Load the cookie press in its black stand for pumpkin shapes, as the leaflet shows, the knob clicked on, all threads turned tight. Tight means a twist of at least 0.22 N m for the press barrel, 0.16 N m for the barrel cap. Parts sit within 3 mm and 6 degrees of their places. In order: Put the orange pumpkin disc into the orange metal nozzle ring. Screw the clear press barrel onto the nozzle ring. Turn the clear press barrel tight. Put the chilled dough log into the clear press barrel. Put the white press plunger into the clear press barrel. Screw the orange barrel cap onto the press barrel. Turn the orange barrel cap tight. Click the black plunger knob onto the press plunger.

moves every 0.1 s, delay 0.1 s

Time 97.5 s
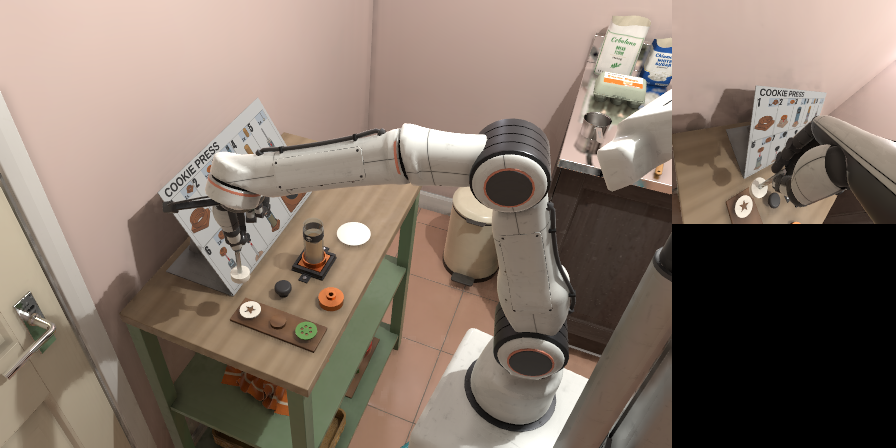C543 R445707464499600500482500598000t521555676i534576678m509571678r486559583l470558575e555618409

R540483518
R539484521
R537485523
R535485526501500499500
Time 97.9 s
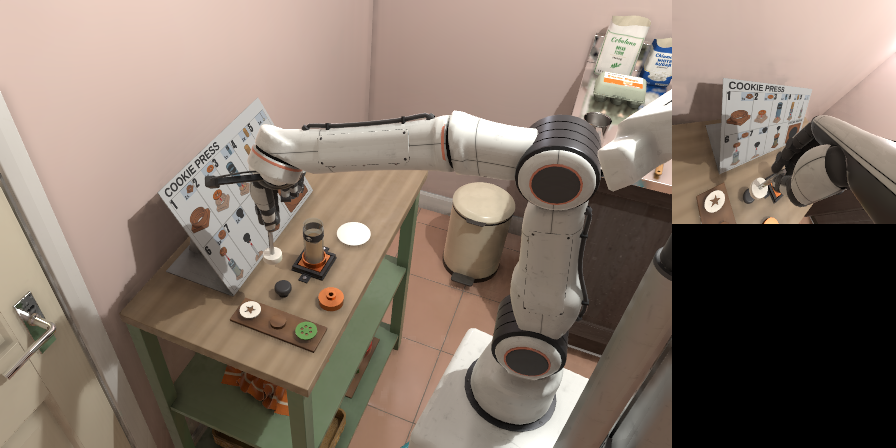C543 R464699473499600500482500598000t521555676i534576678m509571678r485559583l470558575e569615406

R533486528
R531488531
R527490531
R521493530
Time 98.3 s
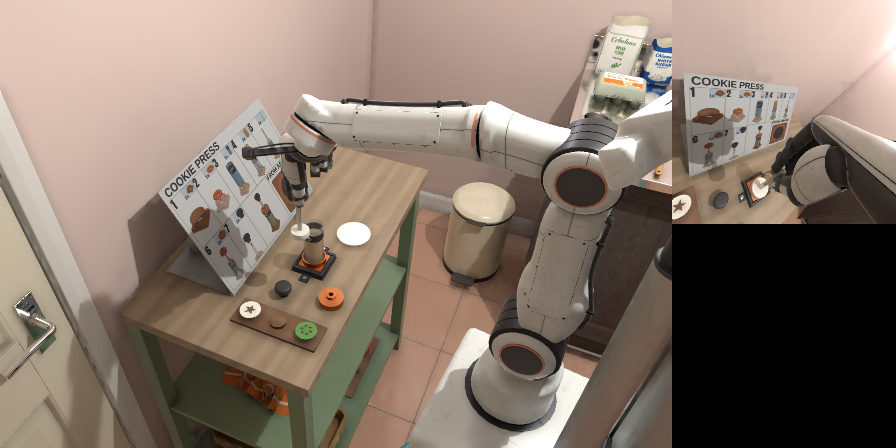C543 R476695484500600500482500598000t521555676i534576678m509571678r485559583l470558575e578614404

R515496527
R510499523
R505501516
R502502510
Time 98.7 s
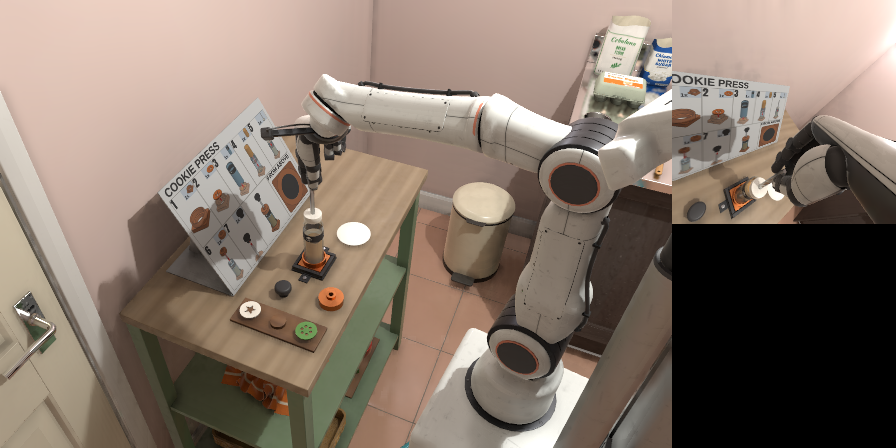C543 R483693496500600500482500598000t521555676i534576678m509571678r485559583l470558575e578614404

R501502505
hold
hold
hold
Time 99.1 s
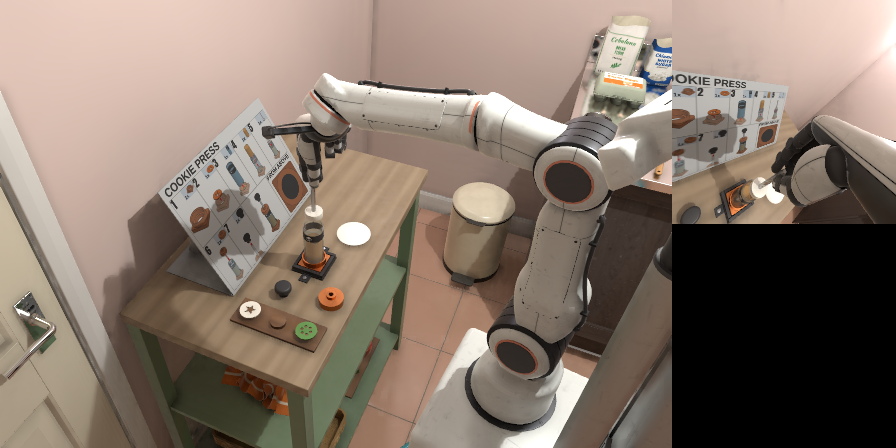C543 R483694498500600500482500598000t521555676i534576678m509571678r486559583l470558575e577614405

hold
hold
R500500499
hold
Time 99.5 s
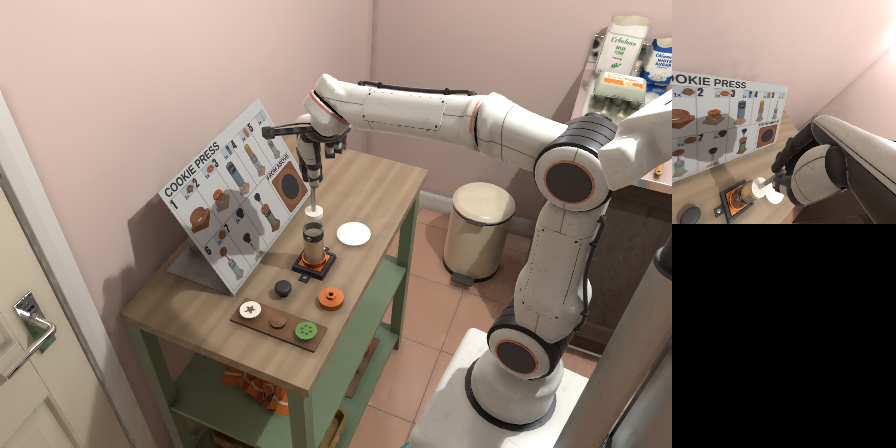C543 R483694498500600501482499598000t521555676i534576678m509571678r485559583l470558575e577614405

hold
hold
R500505501
R500511502
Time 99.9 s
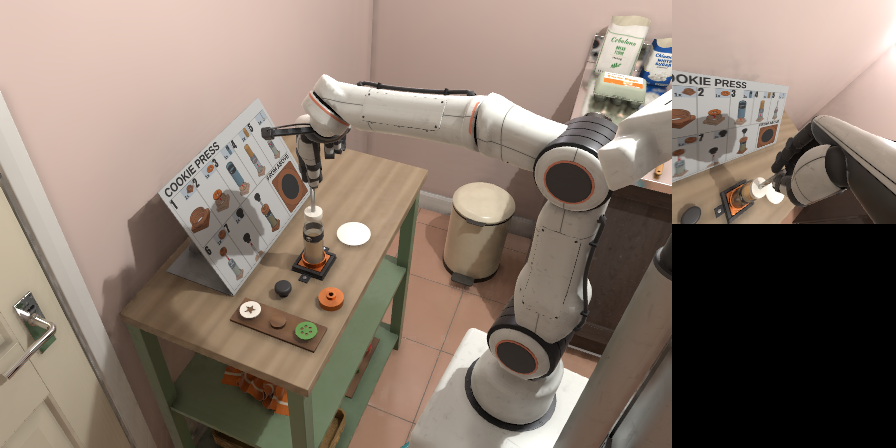C543 R483694498500600501482499598000t521555676i534576678m509571678r485559583l470558575e577614405

R500514503
R501514502
R501513501
R501512500
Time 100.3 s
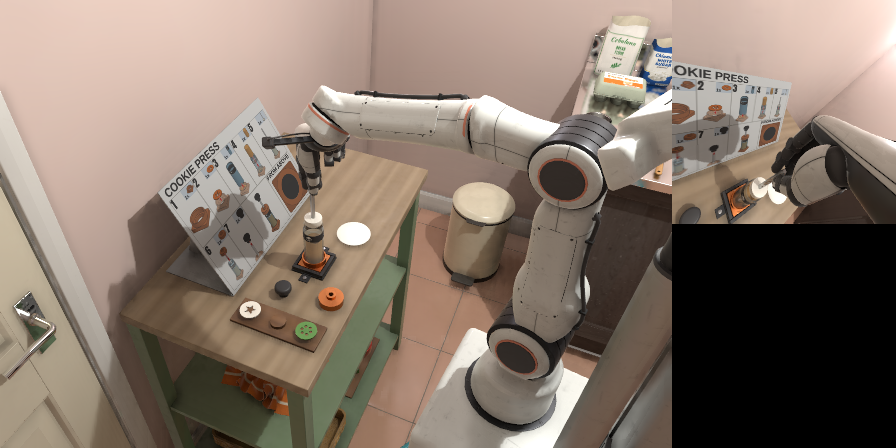C543 R483701499500600500482500598000t521555676i534576678m509571678r485559583l470558575e575614406

R500513499
R500515498
R501516497
R501515497
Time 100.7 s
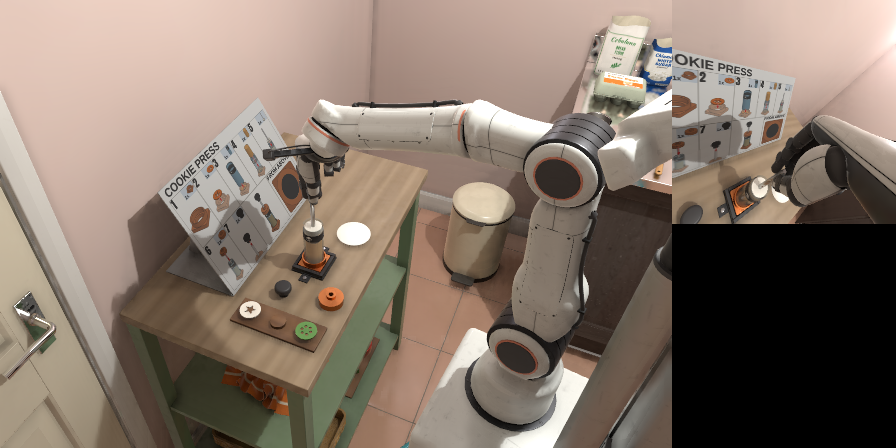C543 R483706499500600500482500598000t521555676i534576678m509571678r485559583l470558575e574615407

R501511498
R501508499l500501500
R501504501t500499500i500502500m500505500r500500502l501500502
R500501503t500488500i500510500m500514501r500501505l500499502
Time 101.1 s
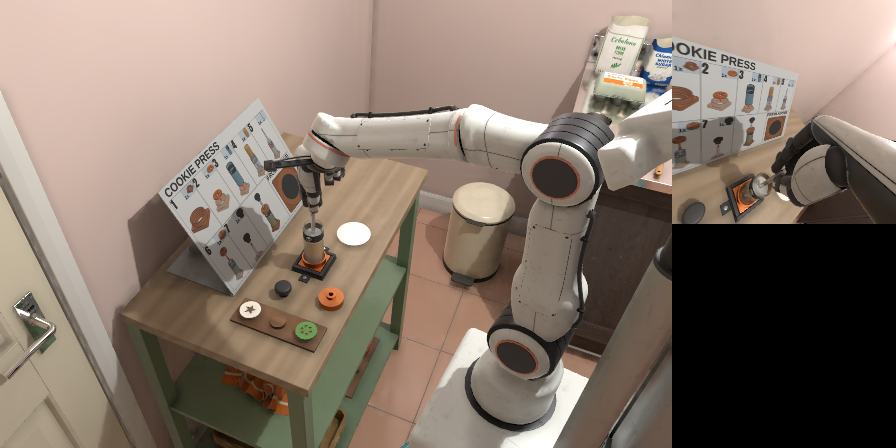C543 R483712498500600501482499598000t521555676i534576678m509571678r485559583l469558575e573615408

R500499504t500481500i500516500m500520501r500499505l501497505
R500499503i499514500m500516500l501497505
Ri500513500m500514500r500500503l501498504
Ri500506500m500507500r500500503l501500503
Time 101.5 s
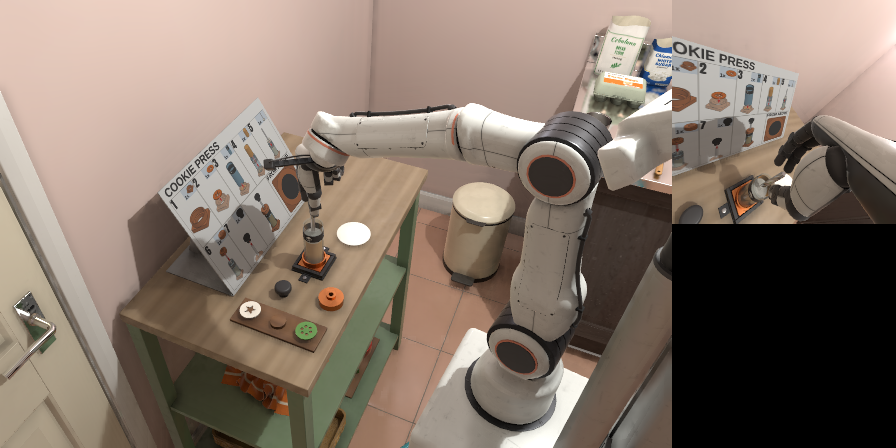C543 R483712500500600500482500598034t521537676i533593678m509592678r486558589l470555581e572615408

R501499500r500500503
Rl500501502
R501498500t500498500i500502500m500502500r500499502
R501490500t500492500i500507500m500507500
R499481498500498500500t500487500i500513500m500512500r500499501
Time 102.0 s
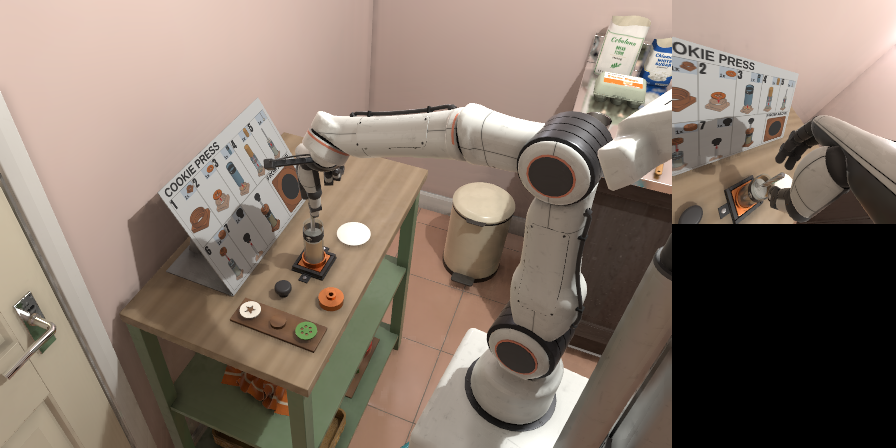C543 R483712500500600501482499598040t521536676i534597678m509597678r486559592l470555584e572615408

R492479490500489500500t500486500i500513500m500513500
R485484481500478500500
R484496475500472500500
R488507472499470500500
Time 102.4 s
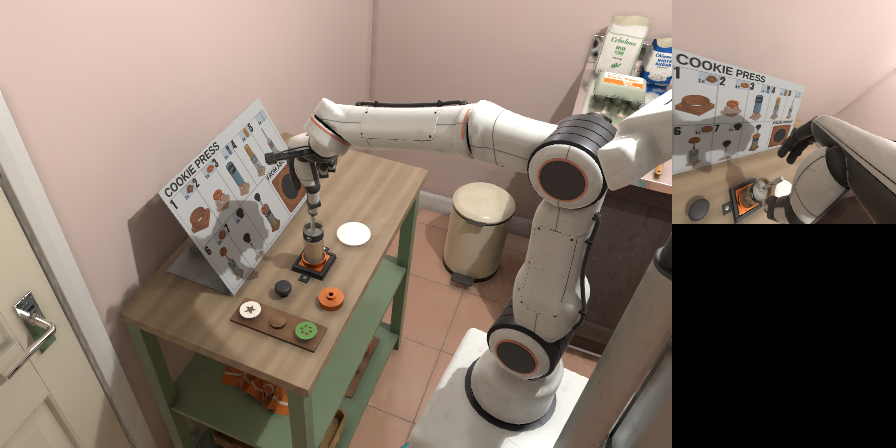C543 R479704495500600501466499594071t521521676i534612678m509612678r486557594l469555585e576614406

R495514473499471500500
R500516477499474501500
R503517480499477502500
R505519483499478501500
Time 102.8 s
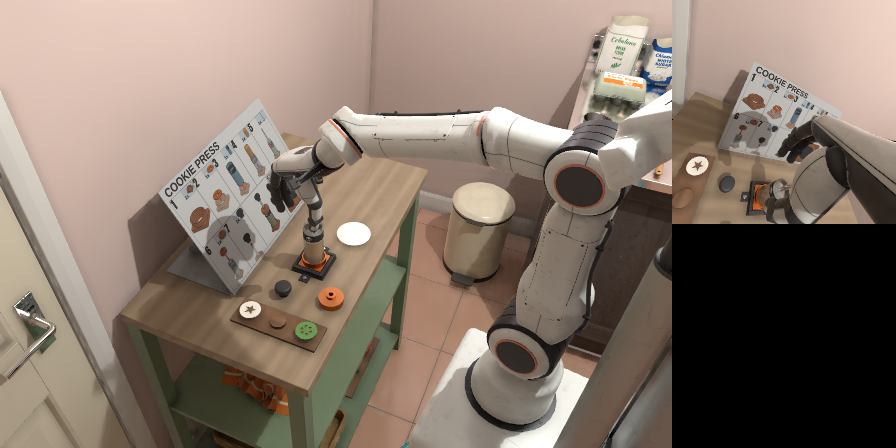C543 R476709484502600501430500571073t521519676i534613678m509613678r486557594l469555585e580614402

R507519484499479501500
R509520485499480501500
R512521486498481501500
R513523488498481501500
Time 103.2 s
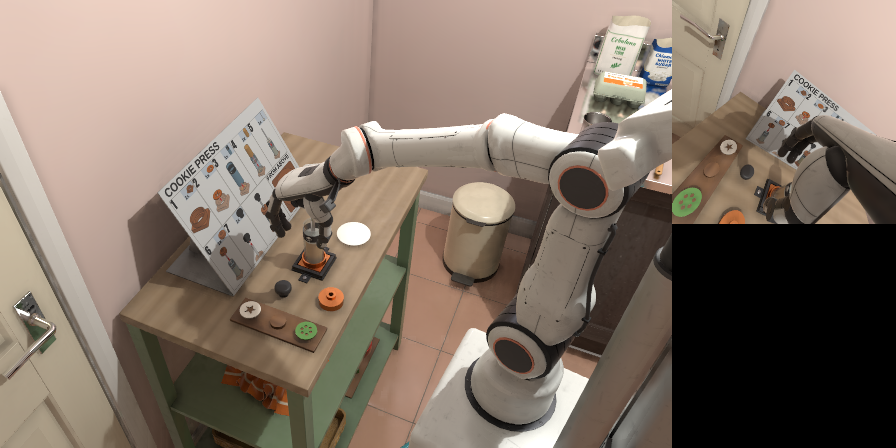C543 R478718477501600502411500545073t521519676i534613678m509613678r486557594l469555585e581614401

R514524489499481500500
R517528490499480500500
R520532491499480500500
R521534493499481500500
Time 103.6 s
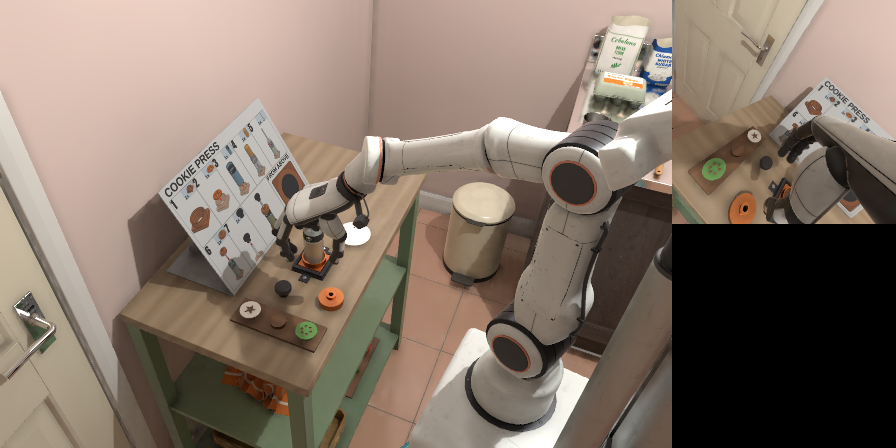C543 R483726472501600501402500521073t521519676i534613678m509613678r486557594l469555585e579614404

R520535495499483500500
R516532498499487500500
R511524500499491500500
R506515500499495500500
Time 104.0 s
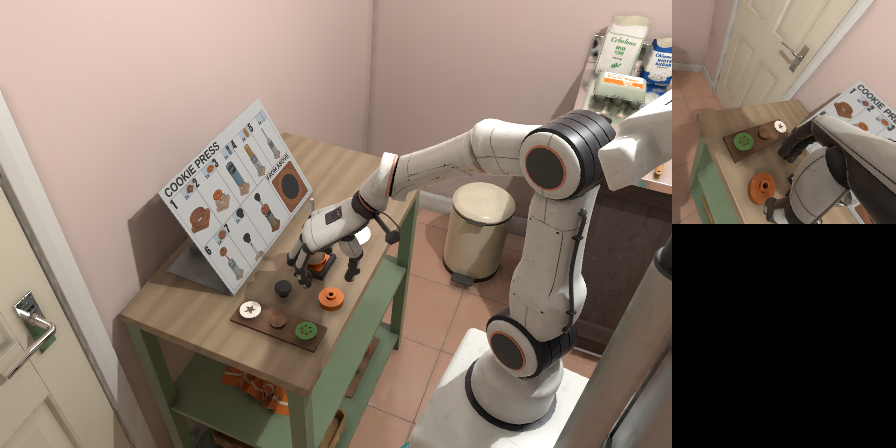C543 R491741470500600501400500493073t521519676i534613678m509613678r486557594l469555585e573615411

R503507500
hold
hold
R501506499
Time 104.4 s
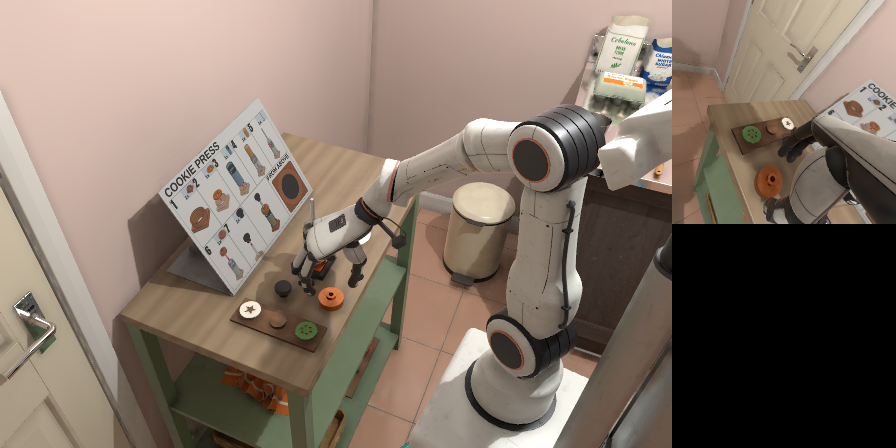C543 R494747470500600500401500487073t521519676i534613678m509613678r486557594l469555585e571615415

R501515499
R501521500500500499500
R501522500t500504500i500497500m500497500
R501517499t500510500i500491500m500491500
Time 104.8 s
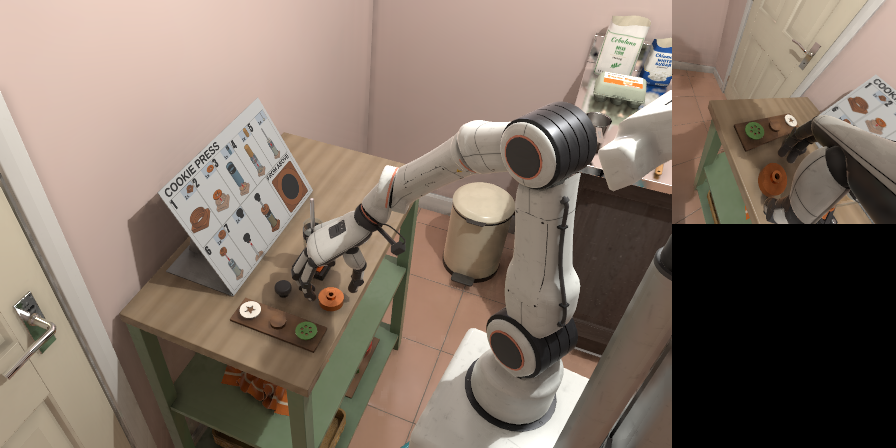C543 R494753470501600500401501487073t521519676i534613678m509613678r486557594l469555585e568616419

R501511499t500513500i500488500m500488500
R500505500t500503500i500498500m500499500
R501502500t501513498i499493499m500494498r500500497l501501498
Rt502526494i498487497m500488496r500500496l501501496
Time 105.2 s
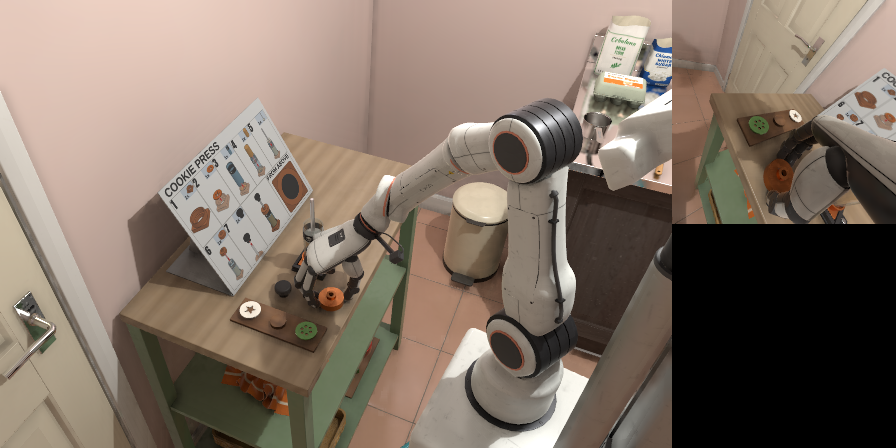C543 R494758470500600500401500487054t521529676i534604678m509604678r486557594l469555585e566617422

Rt503535491i498481496m500483495r500500496
Rt502532491r500500496l501501496
Rt502534491i498480496m499482495r500500496l501501497
R501500500t502533491r500501496l501501497
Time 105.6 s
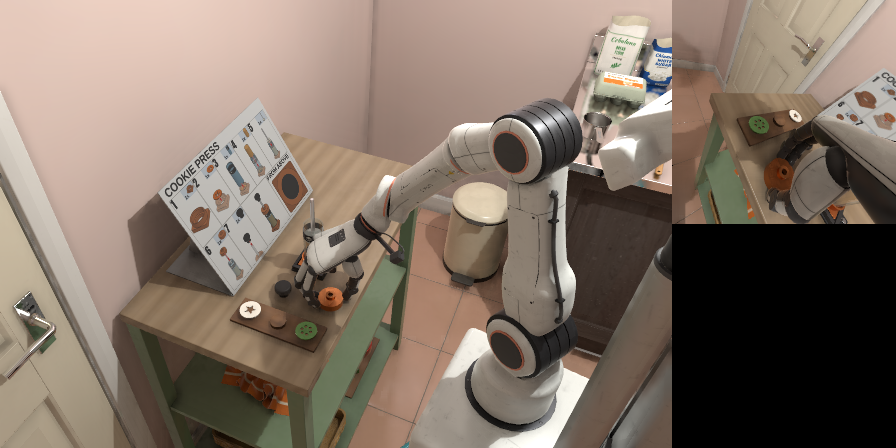C543 R494758470500600500401500487049t522533676i534604678m509603677r486557589l470557580e566617422

R501494500t502532491i498481496m500483495r500501496l500501497
R501486500501499500500t502530492i498483497m500485496r500501496l500501497
R500472500501498500500t502527493i498485497m500487496r500501496l500501497
R500461501500496500500t501524494i498486497m500488496r499501497l500501497
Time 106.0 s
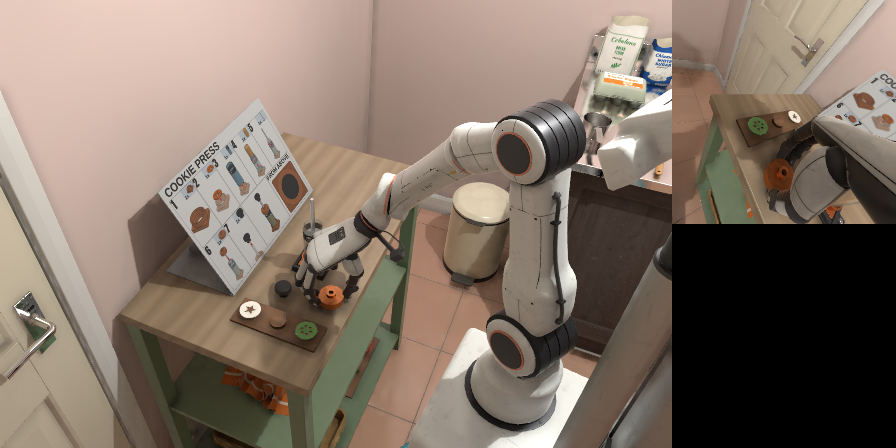C543 R494755470500600500401500486049t522533676i534603678m509602678r486558583l470558576e567617420

R499453505499494500500t501522495i498487497m500489497r499501497
R498449508499492500500t501521495i498488497r499502498
R497447512499489499500t501520495m500490497l500500499
R496449515499487499500i499489498r500502499
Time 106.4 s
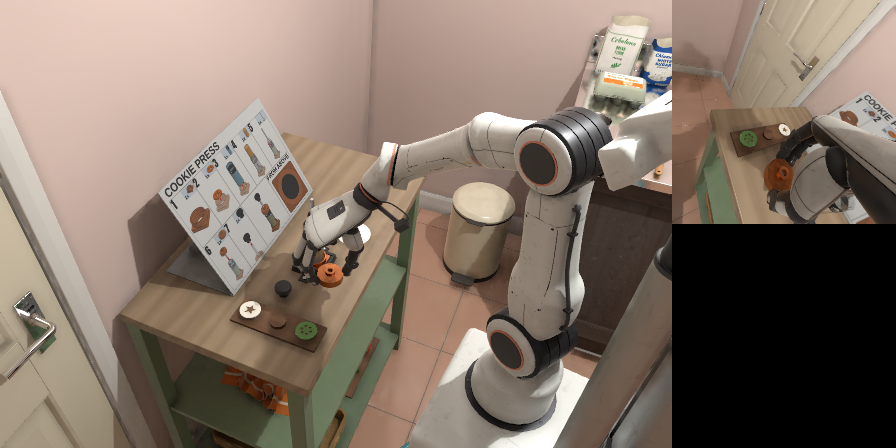C543 R493739471499600501402500480049t521532676i534602678m509602678r486559580l469559573e573615412

R494450519499485499500t501521495
R492452522499483499500t502524495i499488498m500489497
R490454526499480499500t502525494i498487497
R490458529499478499500
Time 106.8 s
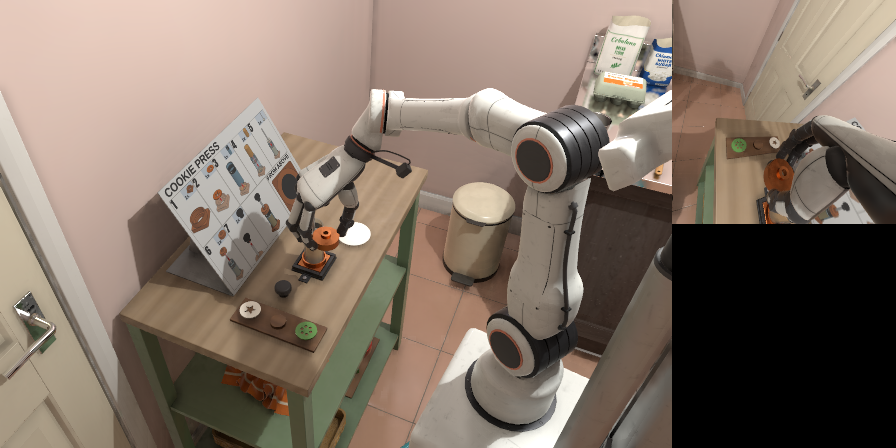C543 R490714479499600501410500456049t521532676i534602678m509602678r486561579l469559572e571616416

R490463532499476499500
R490470532499476499500
R490478528499478499500
R492486522500481498500
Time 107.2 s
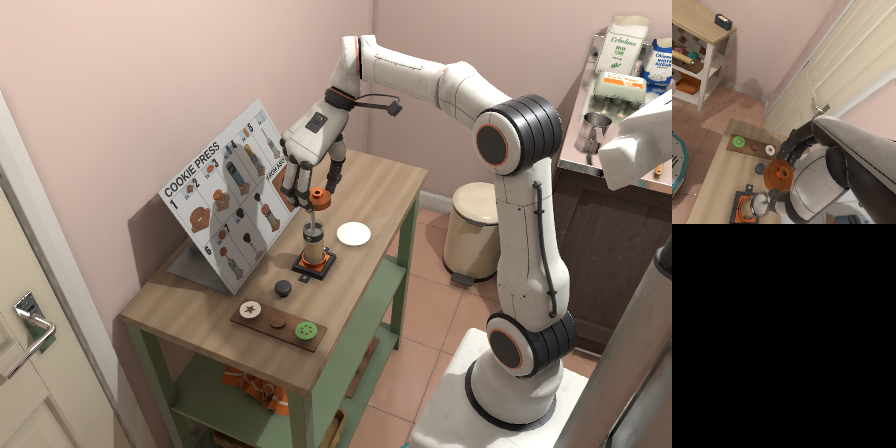C543 R486700490499600501428500431049t521532676i534602678m509602678r486561579l469559572e560621433

R495494514500485499500
R497499508500490499500
R499500503500495499500
hold
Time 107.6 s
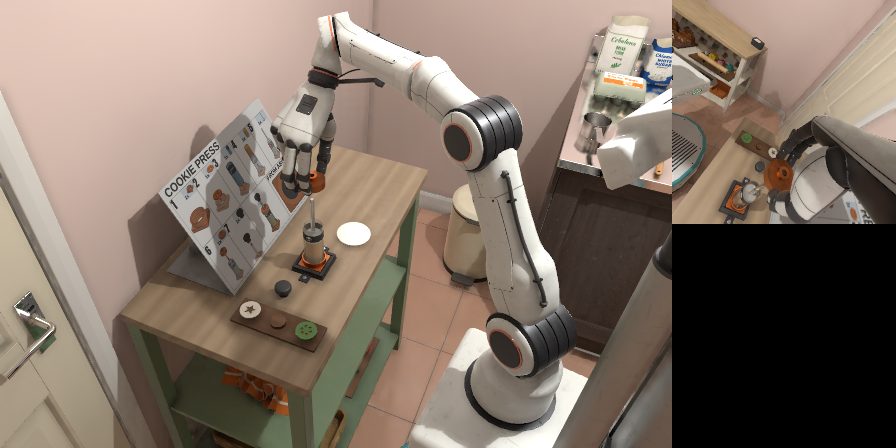C543 R483695499500600500449500414049t521532676i534602678m509602678r486561579l469559572e552629444

R501499499
hold
hold
R501505500
R501513500501500499500
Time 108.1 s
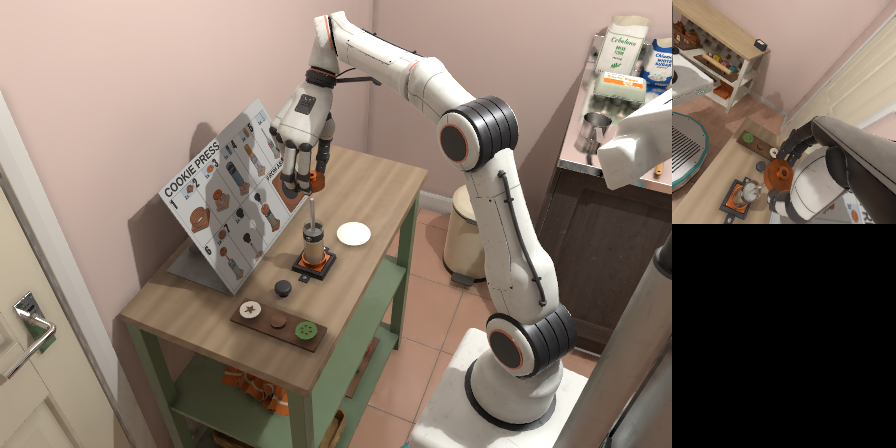C543 R483695499500600500450500413049t521532676i534602678m509602678r486561579l469559572e552629444

R501518499501500498500
R501519499
R501520500
R502521500
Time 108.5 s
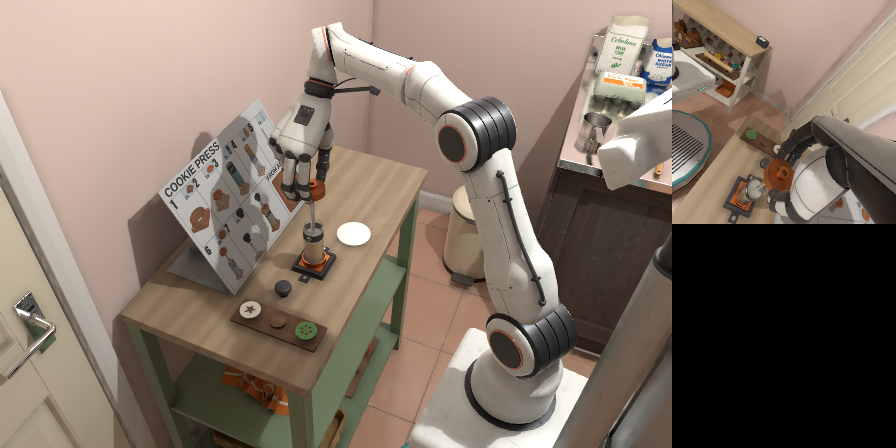C543 R483702500502600501450502413049t521532676i534602678m509602678r486561579l469559572e551630445

R501519499500500500500
R501518499
R501517499
R501516499
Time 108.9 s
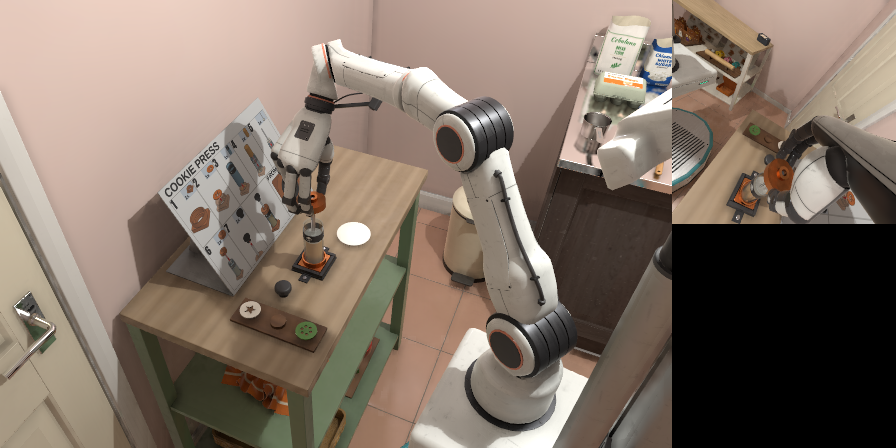C543 R483710500503600501450502413049t521532676i534602678m509602678r486561579l469559572e550631446

R501518499
R501520499
R500519499
R501514499
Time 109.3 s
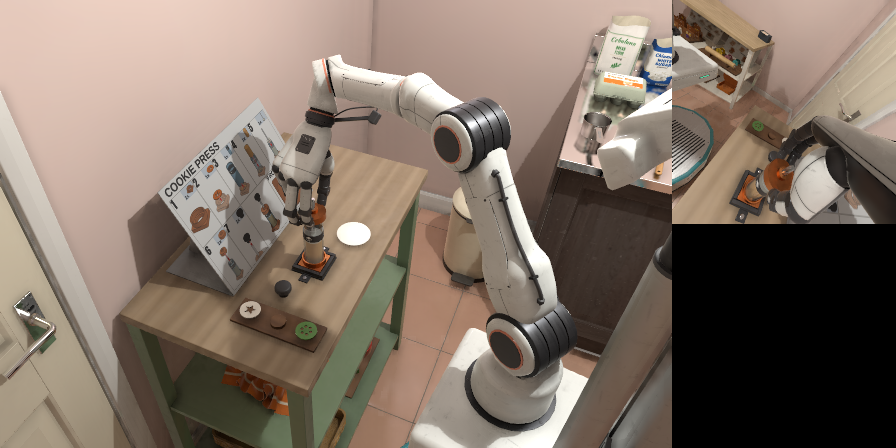C543 R483719500503600501450502413049t521532676i534602678m509602678r486561579l469559572e549632447

R501510499
R501506499
R501503499
hold
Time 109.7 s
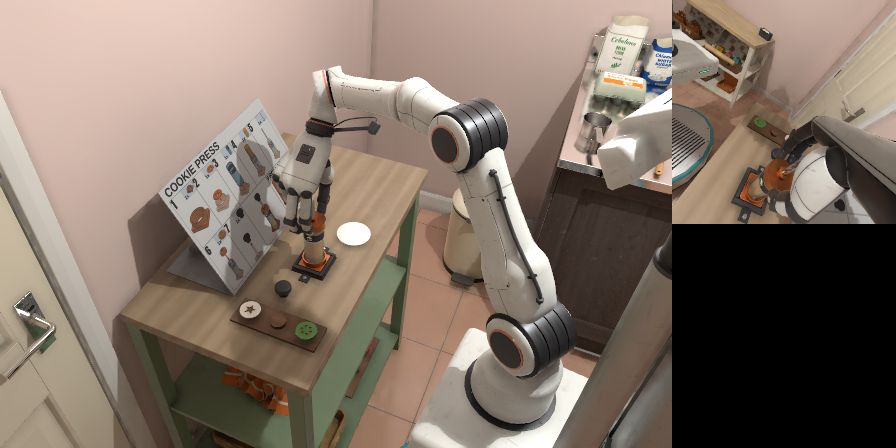C543 R483725499503600501450502413049t521532676i534602678m509602677r486561579l469559572e549633448

hold
R501501500501515500500
R502501500501532500500
R503501499501544500500m500488497
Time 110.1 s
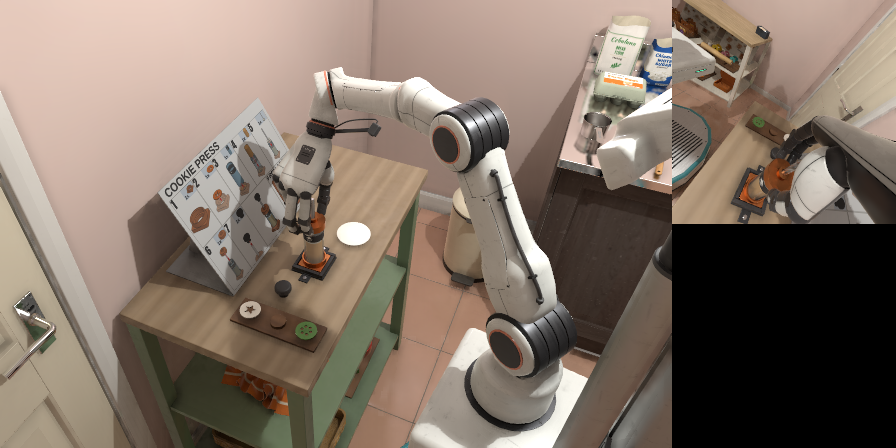C543 R483725499502600500448502414049t521532676i534602678m509602677r486561579l469559572e550631446

R502501499501550500500t502526494
R502501499501550500500
R502501499502546501500
R502501499502541501500
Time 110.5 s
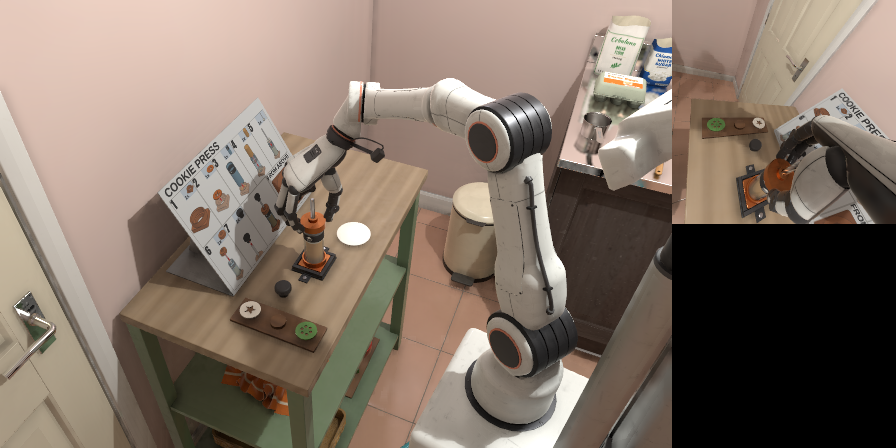C543 R483725499504600497403503474049t521532676i534602678m509602677r486561579l469559572e561621432

R502500498502533500500
R502501498502526500500
R501501499502525500500
R502501499501524499500
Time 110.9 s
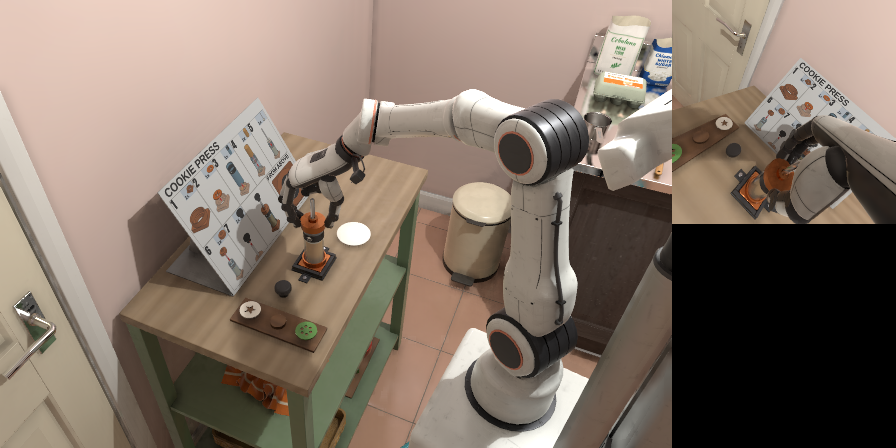C543 R483725499502600497403502526049t521532676i534602678m509602677r486561579l469559572e568617420

R502501498501522499500
R501501499501519499500
R501501499501517499500
R501501499500516499500
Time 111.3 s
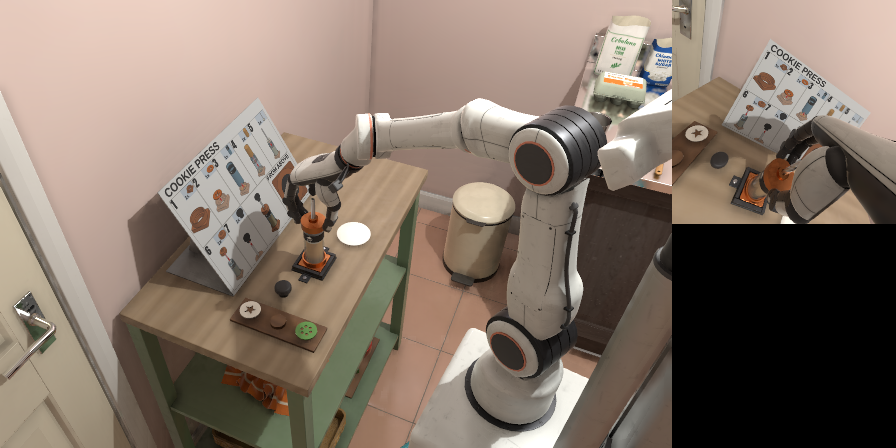C543 R483725499501600497418502557049t521532676i534602678m509602677r486561579l469559572e571615413

R501501498500517500500
R501501499500517500500
R501501499500517499500
R501501499500518499500t502525494i498487498
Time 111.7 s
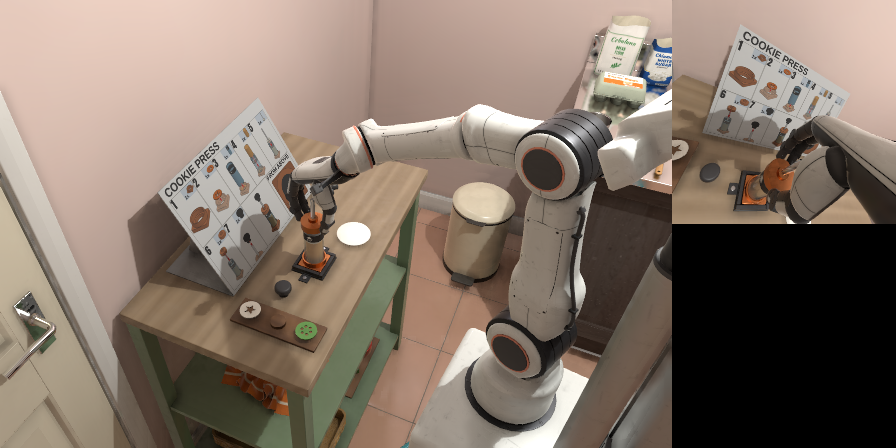C543 R483725499499600497435502576049t521532676i534602678m509602677r486561579l469559572e572615410

R501501499500519499500
R501501499500519499500
R500501499500518499500
R500501499500518499500
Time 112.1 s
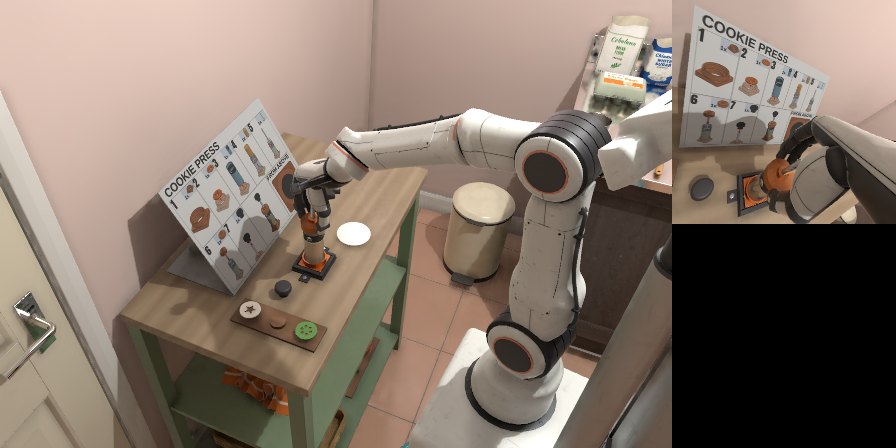C543 R483725499499600497455502589049t521532676i534602678m509602677r486561579l469559572e572615410

R501500500500521499500t502524495i498488498m500489497
R501500500500530499500
R500501499500538499500t502523495
R499501499500543499500t502522495i499489498m500490498
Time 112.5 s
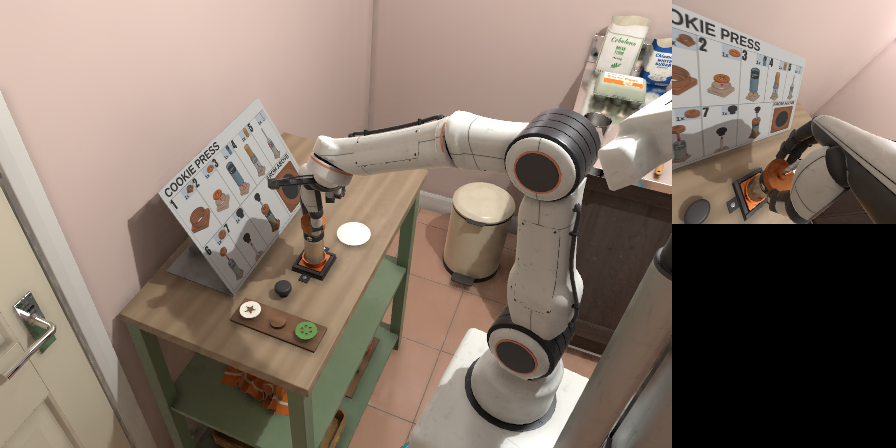C543 R483725499498600498491502600049t521532676i534602678m509602677r486561579l469559572e567615412

R499501500499548499500t502521495
R499501500499551499500m500491498
R499501500499552499500t502520496i498490498
R499501499499554499500t502519496
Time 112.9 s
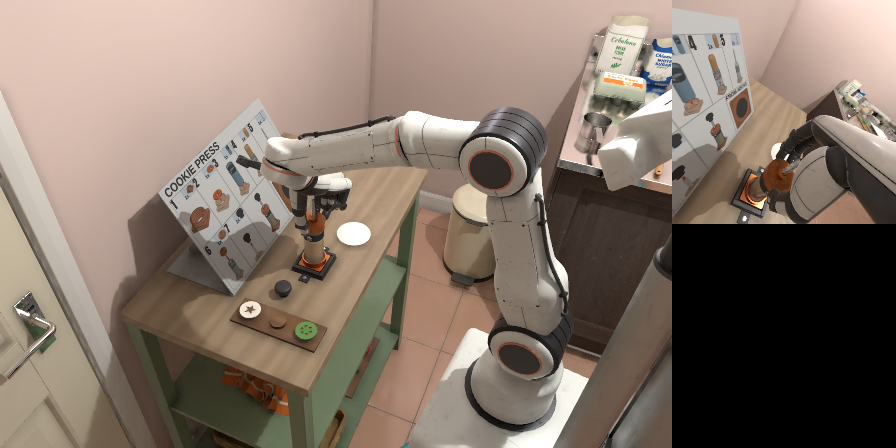C543 R483725499497600500557502582049t521532676i534602678m509602678r486561579l469559572e552620419

R500501500498556499500
R500501500498556500500
R500501500499557500500
R501501500499556500500
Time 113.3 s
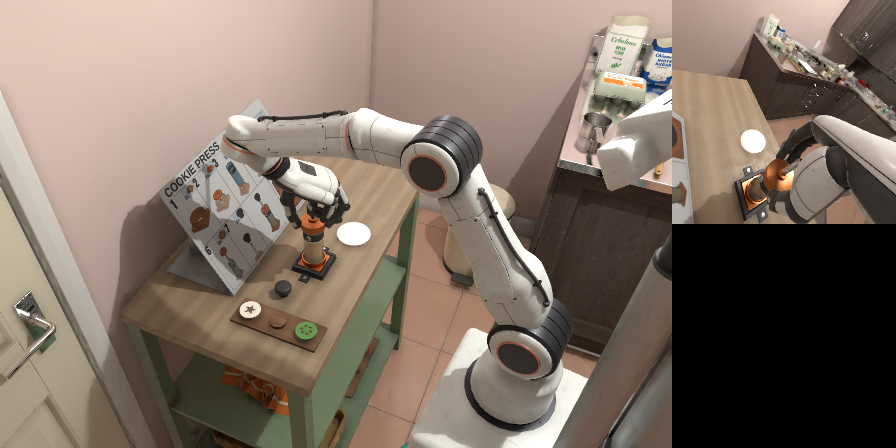C543 R482725499498600502599502513050t521532676i534602678m509602678r486561579l469559572e535632432

R501501501499557501500
R501501501499556502500
R501501501499551502500
R501501501499547502500
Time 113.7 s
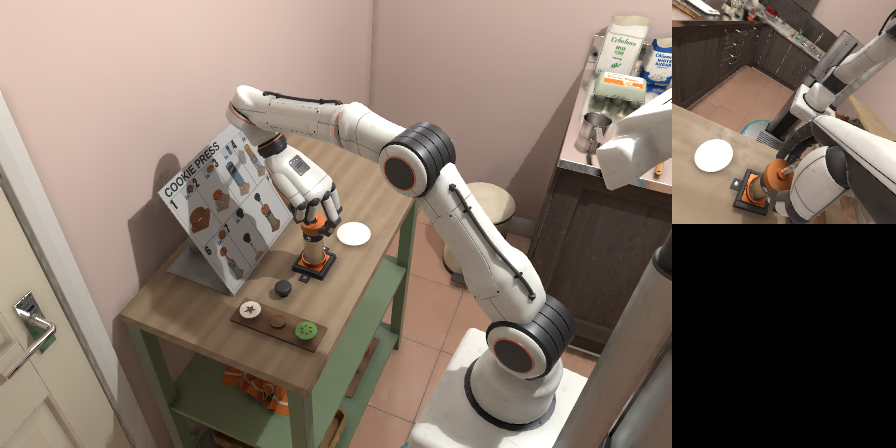C543 R482726499501600504576502434050t521532676i534602678m509602678r486561579l469559572e530643446

R502501501499541502500
R502501501499537502500t503519496i499491498
R502501501500526502500t502509498i499496499m500496499
R502500500500512502500t501500500i500501500m500500501
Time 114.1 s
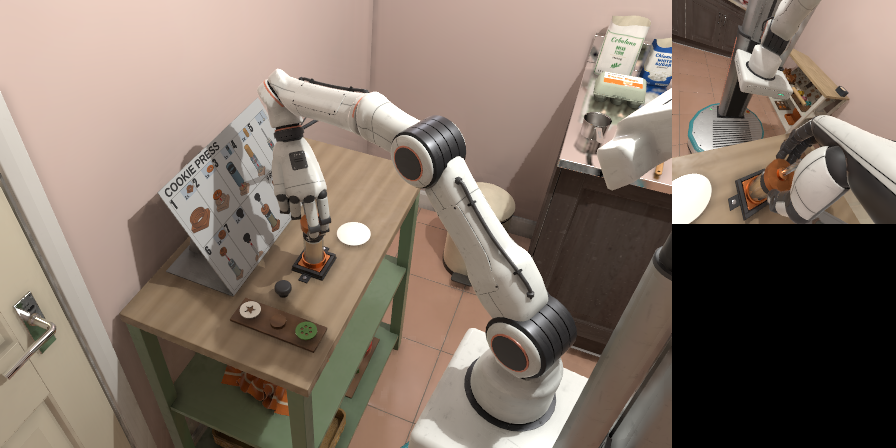C543 R483726499503600502527502404050t521532676i534602678m509602678r486561579l469559572e536643452

R501500500t500499500m500501500
Rt500499500i500502500m500501500
R501500500501500501500t500498500i500502500m500502499
Rt500497500i500503500m500503500
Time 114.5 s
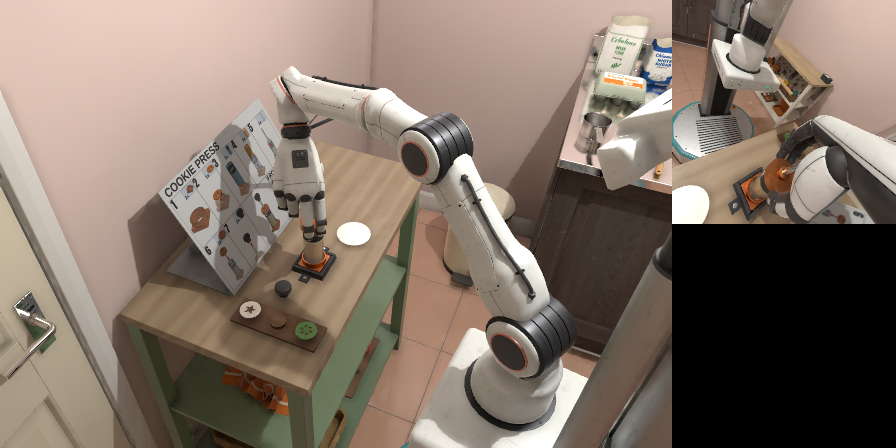C543 R483726499502600502511501401054t520530676i534604678m509604678r486561579l469559572e538642452

Rt501492500i500507500m500508500r500499502l500499502
Ri500505500r500497509l501497508
Rt501496500m500503500r500498506l501498505
Rm500499500r500496506l502497505
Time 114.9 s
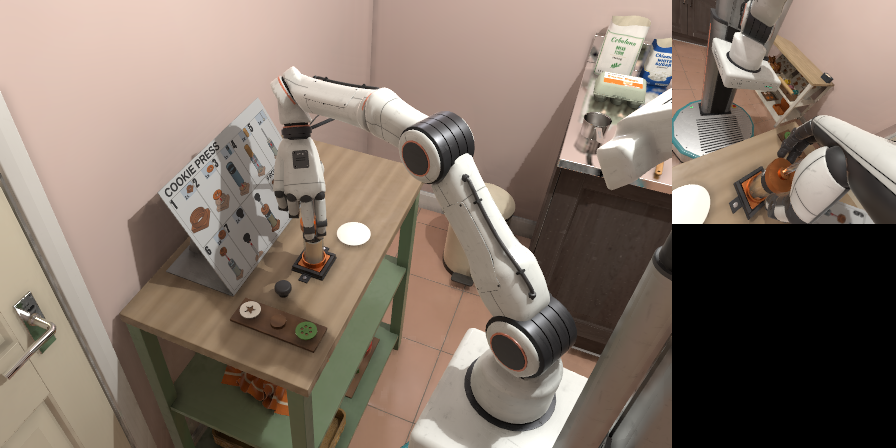C543 R483726499501600502511502401067t521523676i534611678m509612678r486559583l469557575e538642452

Rr500497505l501498504
hold
Rr500500503l501500502
R501499499r500501502l501501502
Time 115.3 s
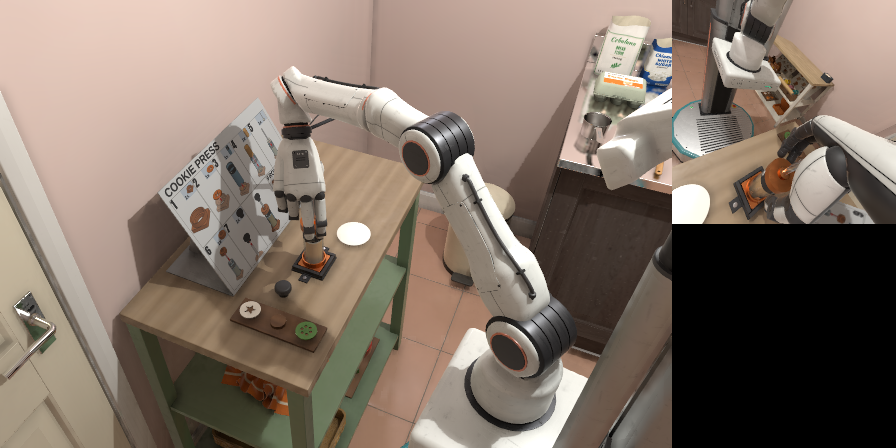C543 R483726499501600502511502401068t521522676i534611678m509611678r486556591l470554582e538642452

Rr500501502
R501499499500497500500r500501502l500501502
R501499499500483500500
R500499499500468500500
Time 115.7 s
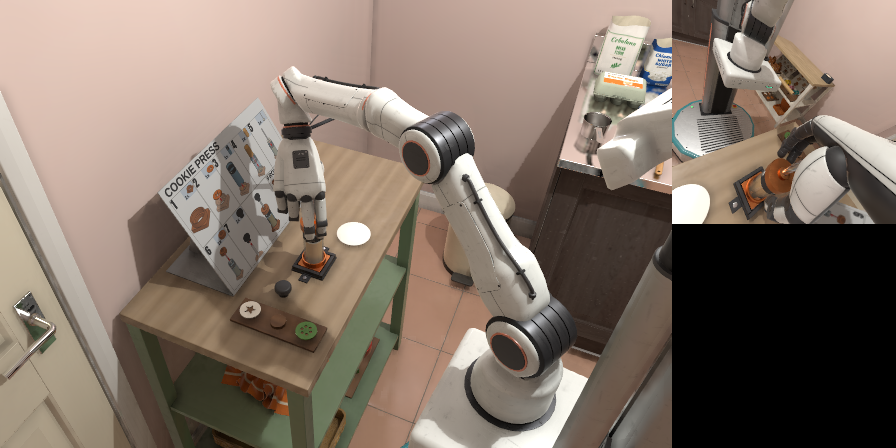C543 R483726499501600502512502401068t521522676i534611678m509611678r486557593l470555584e538642452

R499500498500459499500
R500500498500456499500
R500500498500451499500
R501500499500447498500
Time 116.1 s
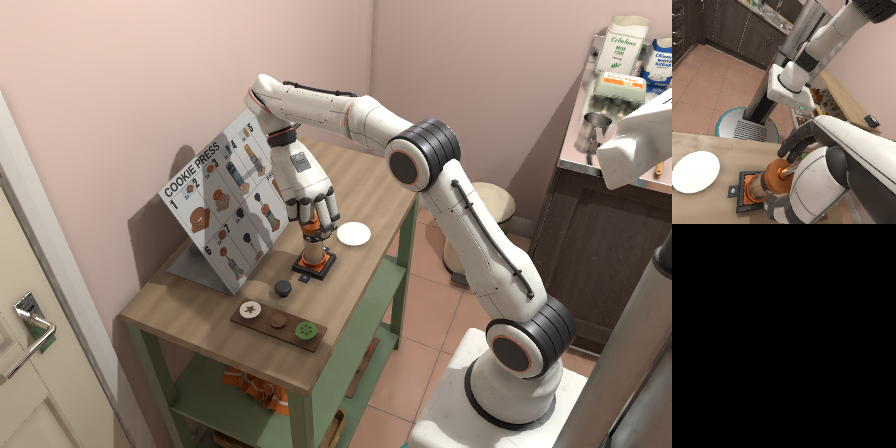C543 R482726499498600502564503423068t521522676i534611678m509611678r486557594l470556585e532644449

R501499498500443498500
R501499498501443498500
R501498499501443498500
R501498499501443498500
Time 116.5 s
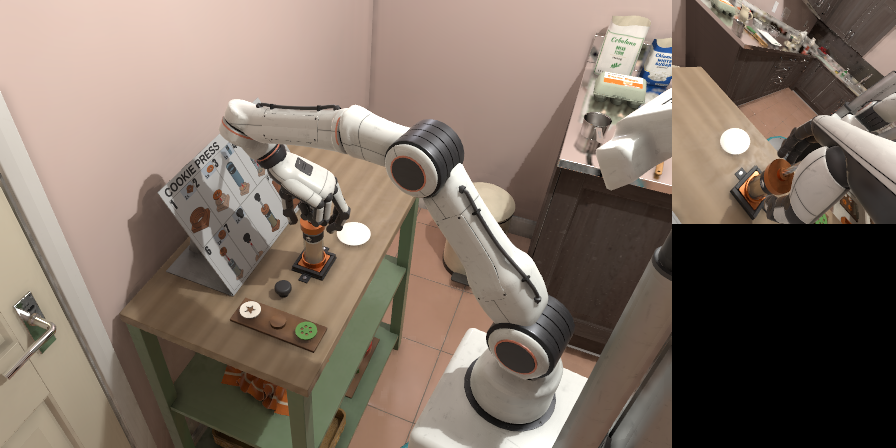C543 R483726499498600500600502496068t521522676i534611678m509611678r486557594l470556585e532636436

R501498499502444499500
R501499499502446499500
R501499499501449499500
R501498499501450500500
